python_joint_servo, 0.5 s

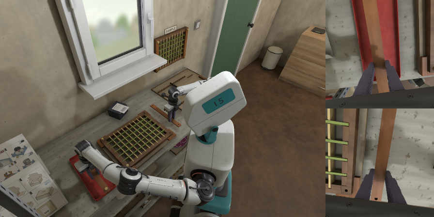R joints 68 90 -65 131 -88 92 72, 309 -365 74, 0 0 -100, -50 -86 -1, 29. L joints 108 16 -125 48 -57 82 -6, 620 208 111, 0 0 -100, -50 -87 -1, 29. Torso joints 314. Base. Camera 136 623 1147, 17 -70 -69, -96 -26 2
right.servo_j([1.193, 1.563, -1.136, 2.294, -1.533, 1.611, 1.259])
right.gripper.move(0.029)
left.servo_j([1.892, 0.286, -2.175, 0.842, -1.003, 1.424, -0.102])
left.gripper.move(0.029)
torso.move(0.314)
base.move(0.000, 0.000, 0.000)

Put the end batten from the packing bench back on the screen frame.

right.servo_j([1.330, 1.280, -1.200, 2.240, -1.535, 1.720, 1.478])
right.gripper.move(0.000)
left.servo_j([1.894, 0.287, -2.174, 0.844, -1.003, 1.425, -0.101])
left.gripper.move(0.000)
